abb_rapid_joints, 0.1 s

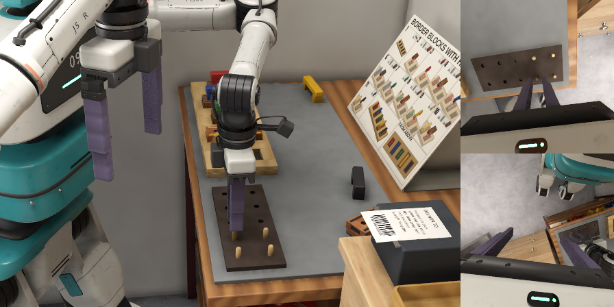R joints 111 40 -67 112 121 -115 82, 334 -164 1154, 0 0 -100, 0 100 0, 128. L joints 93 28 -99 108 -90 82 109, 403 80 887, 0 0 -100, 48 -88 0, 26. Torso joints 356. Base. Camera 735 -833 1591, -31 81 -50, 93 36 2
T_ROB_R: MoveAbsJ [110.6,40.0,-67.4,111.8,120.7,-115.3,82.1], vmax, fine, tool0;
T_ROB_R: g_MoveTo 128.0;
T_ROB_L: MoveAbsJ [92.6,27.9,-99.3,108.3,-90.5,81.6,108.9], vmax, fine, tool0;
T_ROB_L: g_MoveTo 25.5;
Set_torso [355.7];
Set_base [0.0,0.0,0.0];

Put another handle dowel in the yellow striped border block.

T_ROB_L: MoveAbsJ [91.3,27.8,-100.2,107.9,-92.0,80.6,108.7], vmax, fine, tool0;
